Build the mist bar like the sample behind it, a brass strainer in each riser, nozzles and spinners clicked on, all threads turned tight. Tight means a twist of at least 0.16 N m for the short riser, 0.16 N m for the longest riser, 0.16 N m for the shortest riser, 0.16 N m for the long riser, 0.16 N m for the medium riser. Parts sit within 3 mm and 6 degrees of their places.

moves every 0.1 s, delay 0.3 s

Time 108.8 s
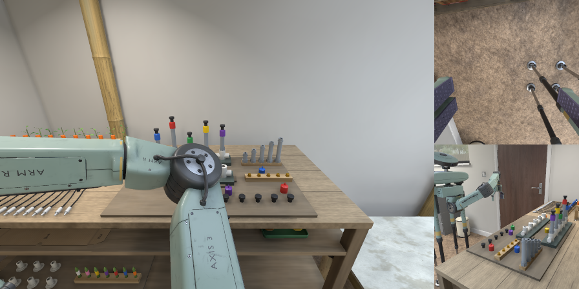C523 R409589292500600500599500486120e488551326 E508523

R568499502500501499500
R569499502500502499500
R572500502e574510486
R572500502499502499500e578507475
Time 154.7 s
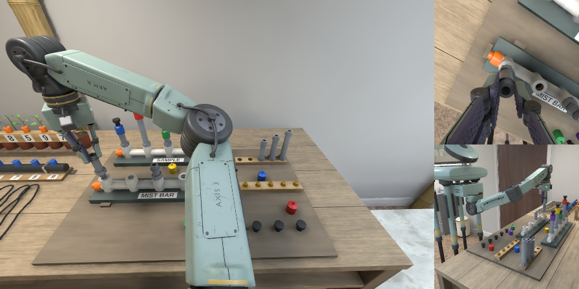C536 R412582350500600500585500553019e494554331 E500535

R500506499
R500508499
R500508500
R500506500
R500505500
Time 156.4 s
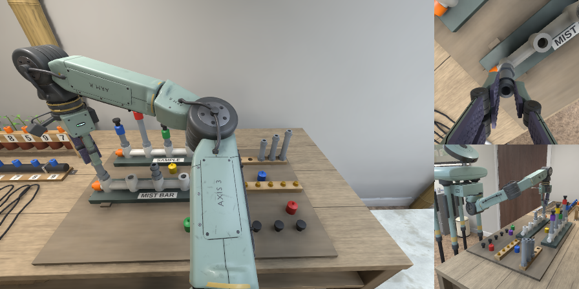C536 R412586350500600500571500430019e497550330 E500535

R500502500500563499500
R500502500500563499500e499502501
R500502500500563500500
R500502500500564500500e500502501
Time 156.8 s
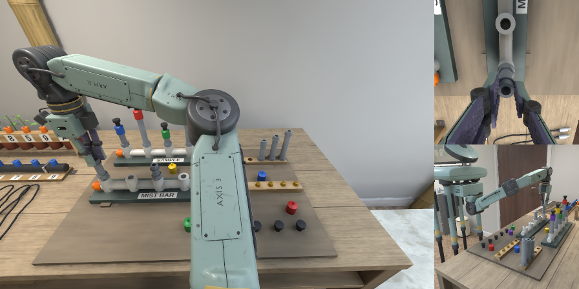C536 R412586350500600500490500400019e497546328 E500535

R500502500500562500500e499502501
R500502500500561500500e500500500
R500502500500562500500e500500500
R500502500500563500500e500501501
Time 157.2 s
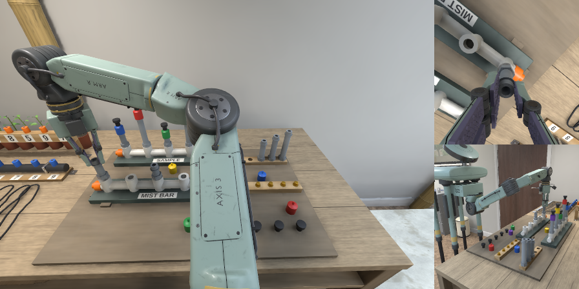C536 R412586350500600500416500446019e497545327 E500535

R500502500500563500500e499504502
R500502500500562500500
R500502500500561500500e500502501
R500502500500558500510
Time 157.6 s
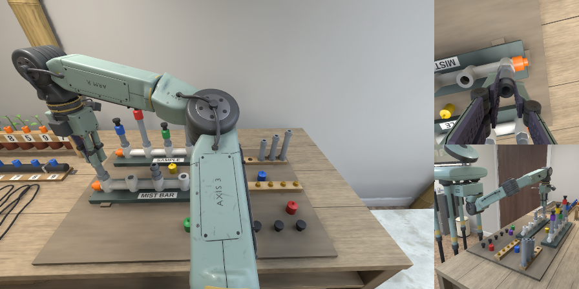C536 R412586350500600500405500531019e497546328 E500535

R500502500500538500500
hold
hold
R500500500500496500500
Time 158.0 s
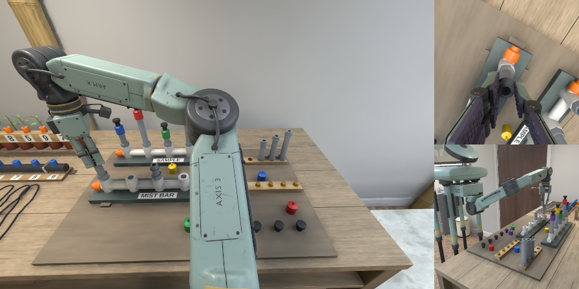C536 R412586350500600500460500591021e497545327 E500535

R500499500500475500500
R500498500499453500500e498514507
R500499500499440500500
R499500500500438500500
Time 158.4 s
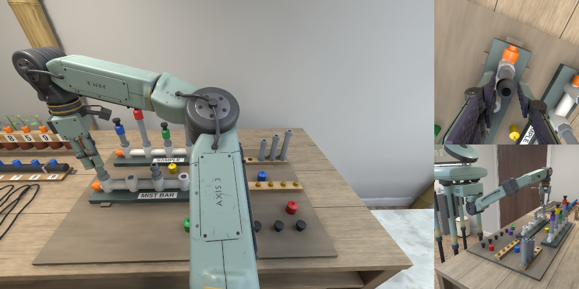C536 R412586350500600500460500592029e497545327 E500535

R499500499501439500500
R500500499500438500500
R501500500500437500500
R501500500500437500500
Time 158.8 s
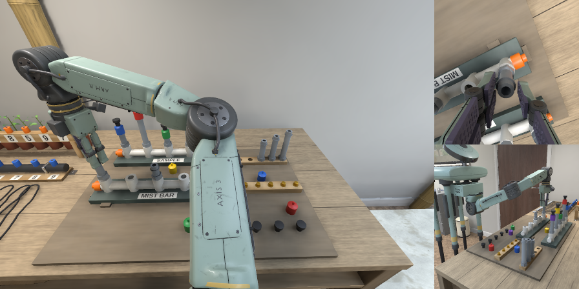C536 R412586350500600500405500532029e497550330 E500535

R500500500500439500500e498504501
R500501500500439500500
R500500500500438500500
R500500500500439500500e500498500
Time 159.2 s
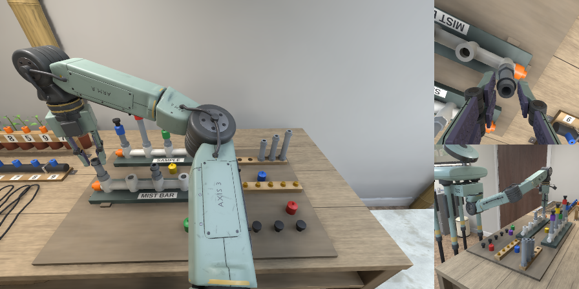C536 R412586349500600500416500446029e496555331 E500535

R500500500500437500500e501493498
R501500500500438500500
R501500500500438500500e500500500
R500500500500438500500e501497499
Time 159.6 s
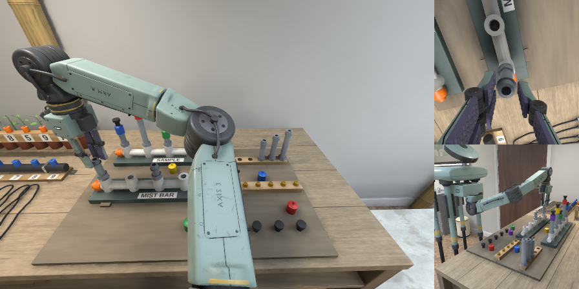C536 R412586349500600500489500401029e495556332 E500535

R500500500500437500500
R500500500500439500500e500500500
R500501501500437500500
R500499501501437500500e499502501
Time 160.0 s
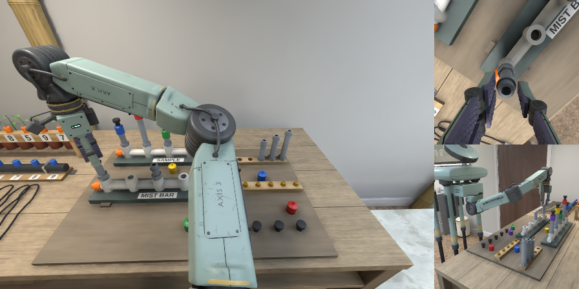C536 R412586349500600500571500429029e496555331 E500535

R500500500500438500500e500498499
R500500500500442500486e501495498
R500500500500463500500
hold
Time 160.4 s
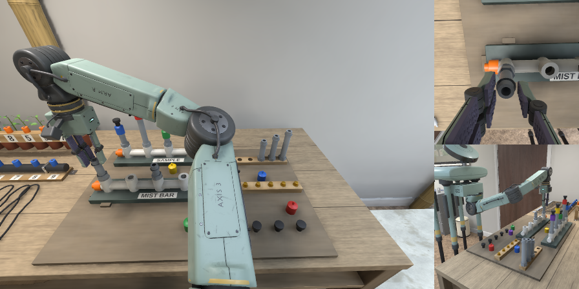C536 R412586350500600500599500511029e496556332 E500535

R500500500500498500500
hold
hold
hold
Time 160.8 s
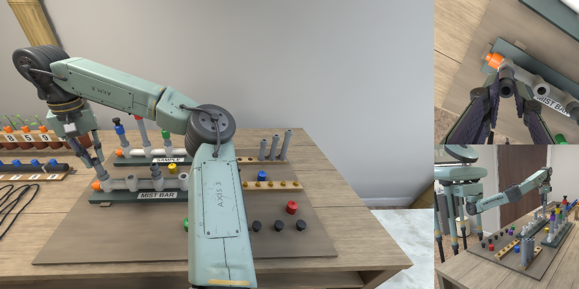C536 R412586350500600500585500552019e496555331 E500535

hold
R500500500500525500500
R500500500500549500500
R500500500500560500500
R500500500500562500500
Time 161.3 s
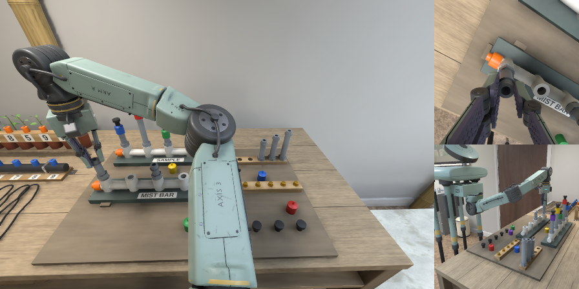C536 R412586350500600500587500550019e496555331 E500535

R500500500500564500500
R499500500500562500500
R499500500500561500500
R500500500500562500500e500493497
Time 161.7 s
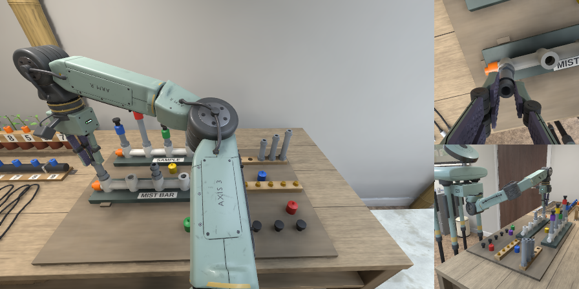C536 R412586350500600500594500466019e497550330 E500535

R500500500500563500500
R500500500500562500500e499499500
R500500500500562499500e499501501
R500500500500563499500e498500500
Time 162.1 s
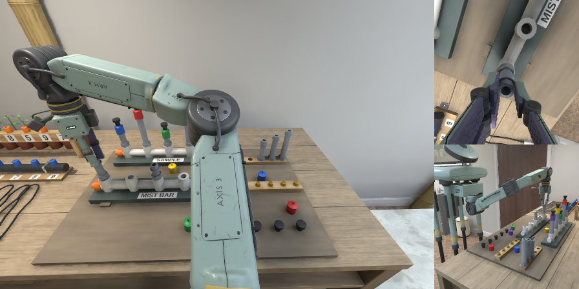C536 R412586350500600500534500406019e498546328 E500535

R500500500500562500500e499500500
R500500500500563500500
R500500500500562500500e499501501
R500500500500562500500
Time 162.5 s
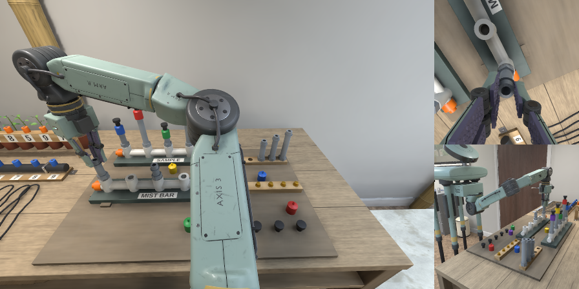C536 R412586350500600500448500415019e497545328 E500535

R500500500500562500500e499504502
R500500500500561500500
R500500500500563500500e499504502
R500500500500562500500e500501501
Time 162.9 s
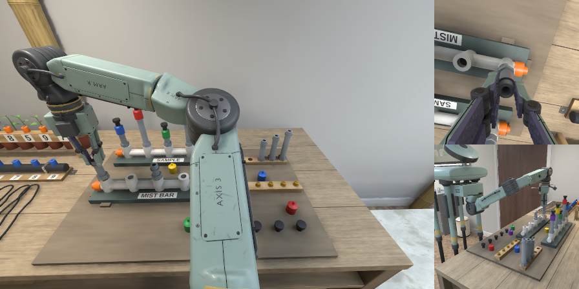C536 R412586350500600500401500487019e497545327 E500535

R500500500500562500500
R500500500500558500510
R500500500500536500500
R500500500500514500500
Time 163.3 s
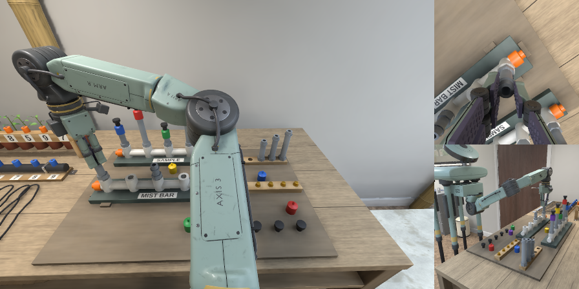C536 R412586350500600500428500570019e497546328 E500535

hold
R500500500500496500500
R500500500500475500500
R500500500500453500500
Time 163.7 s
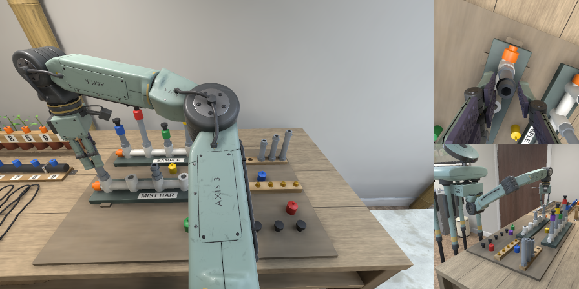C536 R412587350500600500465500593029e498542326 E500535

R500501500500440500500
R499500500500438500500
R500500499500437500500
R500500499500438500500e497517507
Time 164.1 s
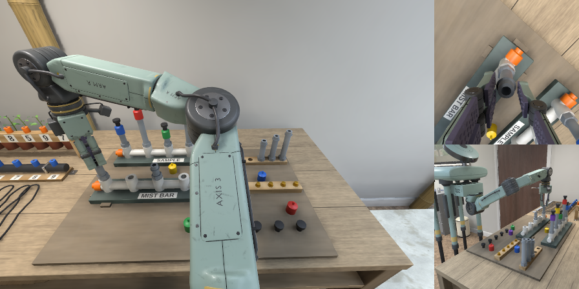C536 R412586350500600500428500569029e497545327 E500535

R500500500500438500500
R500501500500438499500
R500500500500439500500
R500500500500438500500
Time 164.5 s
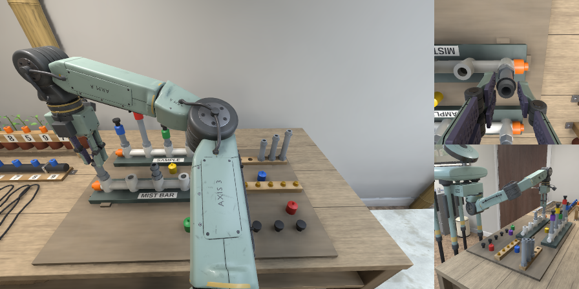C536 R412586350500600500401500487029e497550330 E500535

R500500500500439500500e500500500
R501500500500437500500
R501499499500438500500
R500500500500437500500e501497499
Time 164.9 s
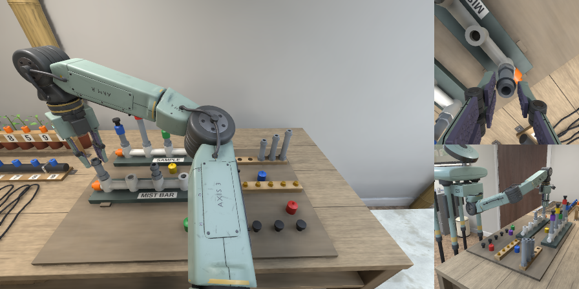C536 R412586350500600500448500415029e495555332 E500535

R500501500500439500500
R501500500500438500500
R500500500500438500500e500499500
R500500501500439500500
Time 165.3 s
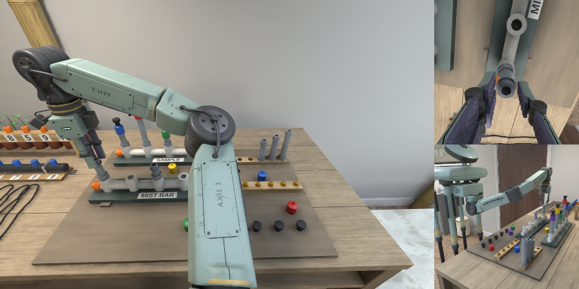C536 R412586350500600500543500410029e496555332 E500535

R500499500500438500500e500500500
R500501500500438500500e501497499
R500500500500439500500
R500500500500441500486
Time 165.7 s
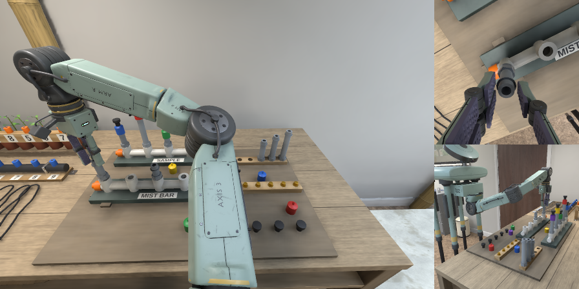C536 R412586350500600500594500467029e496555332 E500535

R500500501500462500500
hold
hold
hold
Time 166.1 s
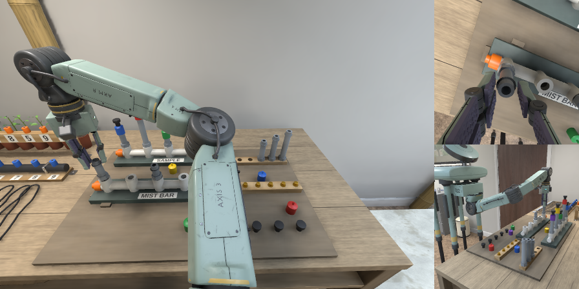C536 R412587350500600500588500548027e495556332 E500535

hold
hold
hold
hold
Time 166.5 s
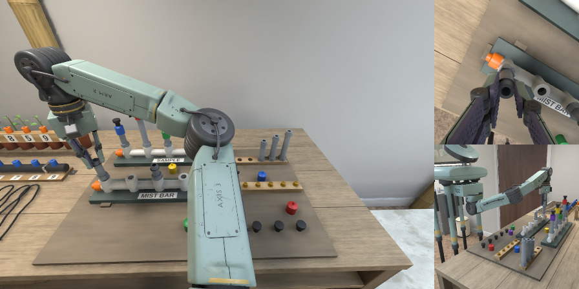C536 R412587350500600500585500552019e495557332 E500535

R500500499500524500500
R500500499500549500500
R500500499500560500500
R500500499500563500500
R500500499500563500500
R500500499500563500500
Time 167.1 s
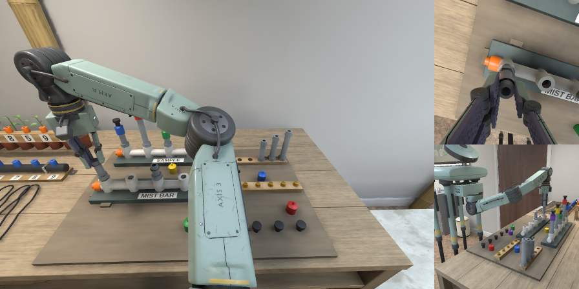C536 R412587350500600500599500511019e496554331 E500535

R499500499500562500500
R499500499500562500500e501483492
R499500500500562500500e500488494
R499500500500562500500e499496498
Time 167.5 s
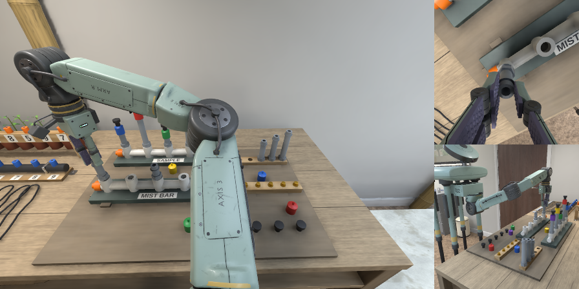C536 R412587350500600500578500438019e497550330 E500535

R499500500500563500500
R499500500500563500500e499502501
R499500500500562500500
R499500500500561500500e499503501
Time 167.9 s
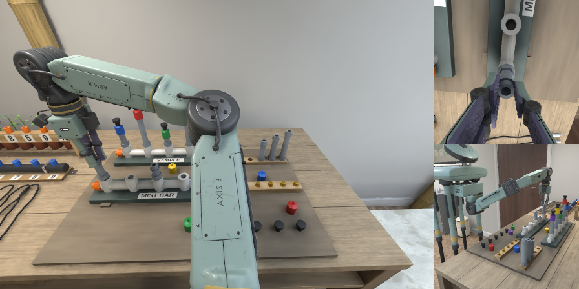C536 R412587350500600500501500400019e498546328 E500535

R499500500500562500500
R500500501500561500500e500502501
R500500501500562500500e500501501
R500500501500563500500e500504502
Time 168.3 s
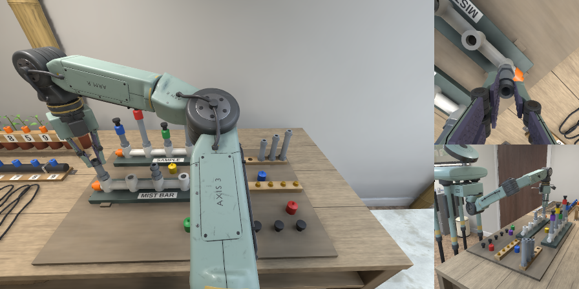C536 R412587349500600500422500437019e497546328 E500535

R500500500500563500500e500501500
R500500500500562500500e500499499
R500500500500562500500e500500500
R500500500500559500510
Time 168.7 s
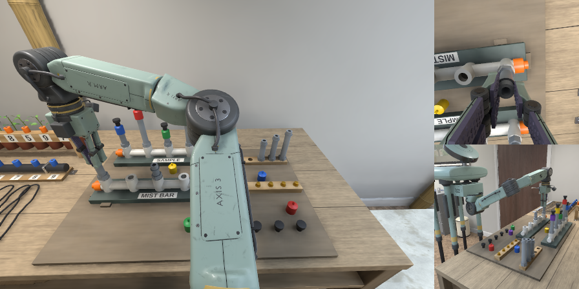C536 R412587350500600500402500521019e497546328 E500535

R500500500500536500500
R501500500500515500500
hold
R500500501500496500500
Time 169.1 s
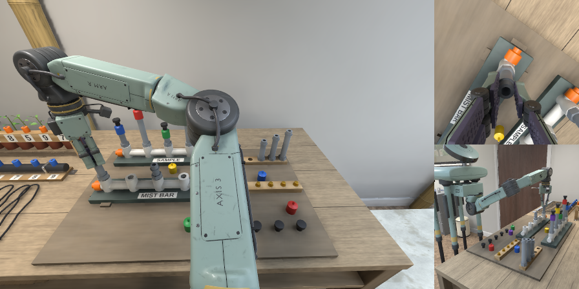C536 R412587350500600500452500588019e497545327 E500535

R499500500500475500500
R499500500500453500500
R500501500500440500500e498517508
R500500500500438500500
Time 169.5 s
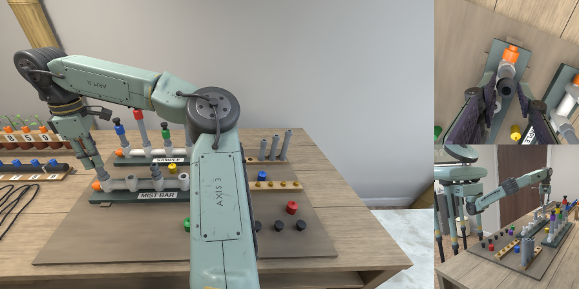C536 R412587350500600500463500593029e498544327 E500535

R500500499500438500500
R500500499500439500500
R500500500500439500500
R500500500500439500500
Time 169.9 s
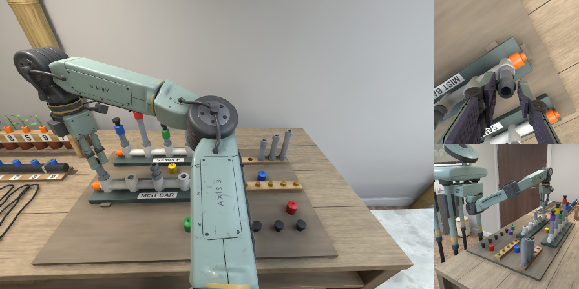C536 R412587350500600500405500531029e496551330 E500535

R500500500500439500500
R500500499500439500500e500500500
R500500500500438500500
R501500500501438500500e500501501
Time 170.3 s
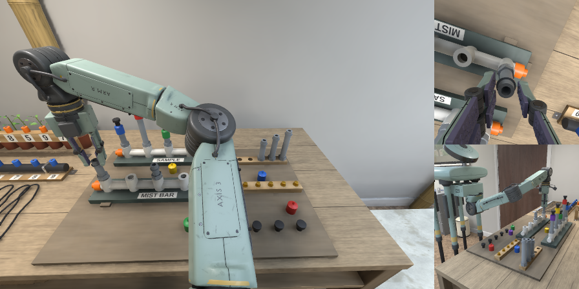C536 R412586350500600500410500456029e496555331 E500535

R501501500500437500500e501498500
R501500500500438500500
R500499500500438500500e500500500
R500500500500437500500e500498499
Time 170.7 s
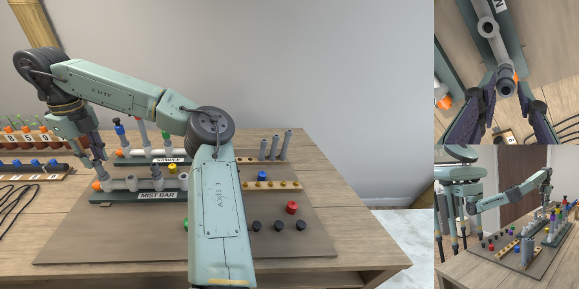C536 R412587349500600500488500401029e496555332 E500535

R500500500500438500500
R501500500500440500500e499503501
R500500501500438500500e500497499
R500500501500437500500
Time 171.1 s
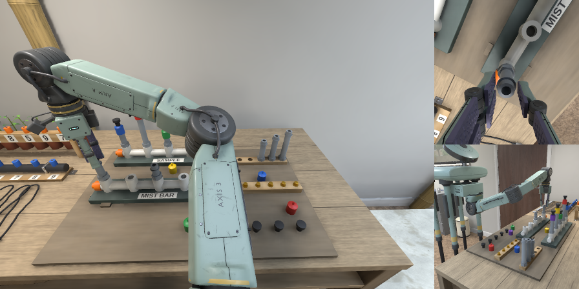C536 R412587349500600500562500421029e496555332 E500535

R500500500500438500500e500499500
R500501500500438500500e501497499
R500500500500438500500
R500500500500442500500
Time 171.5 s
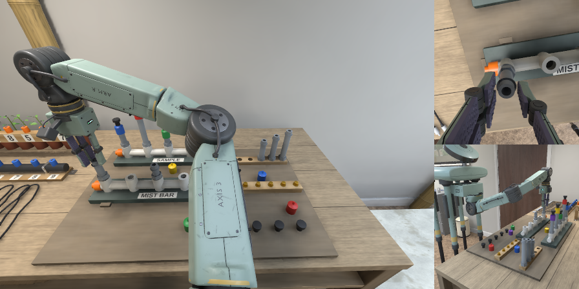C536 R412586350500600500600500497029e496555332 E500535

R500500501500462500500
hold
R500500500500498500500
R499500499
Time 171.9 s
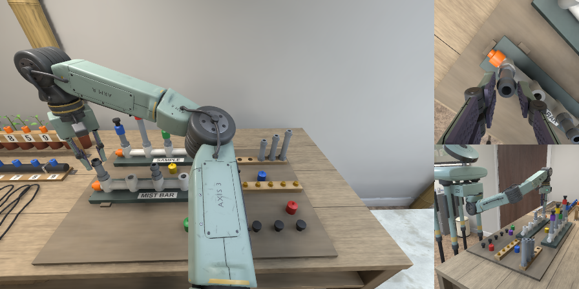C536 R412587350500600500561500579029e495557332 E500535

R499500500500500500480
R500500500
hold
hold
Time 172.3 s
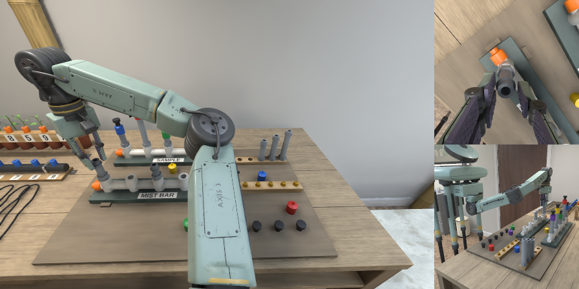C536 R412587350500600500557500582029e495557332 E500535

hold
hold
hold
hold
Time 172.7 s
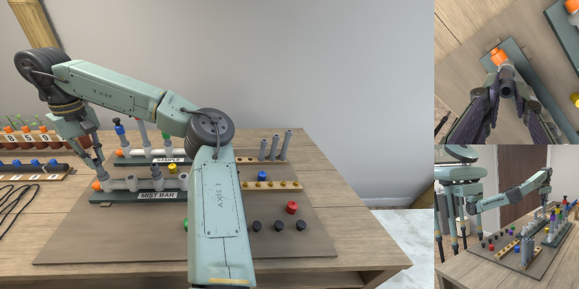C536 R412587350500600500557500583019e495557332 E500535

R500500500500504500500
R500500500500523500500
R500500500500544500500
R500500500500556500500
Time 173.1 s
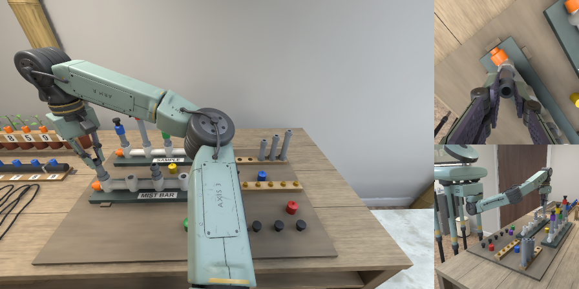C536 R412587350500600500557500583018e495557332 E500535

R500500500500558500500
R500500500500558500500
R500500500500558500500
R500500500500559500500
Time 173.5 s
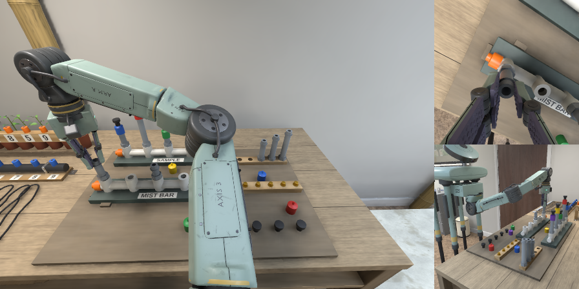C536 R412587350500600500590500543018e496554331 E500535

R500500499500558500500
R500500499500558500500
R500500499500558500500e500491496
R500500500500559500500e499496498
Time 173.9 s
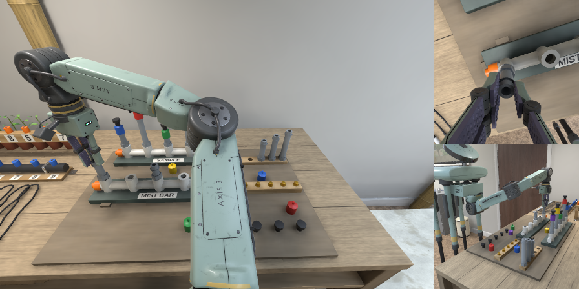C536 R412587350500600500592500462018e497550330 E500535

R500500500500558500500e499498499
R500500500500558500500e499501501
R500500500500558500500
R499500500500559500500e499499500
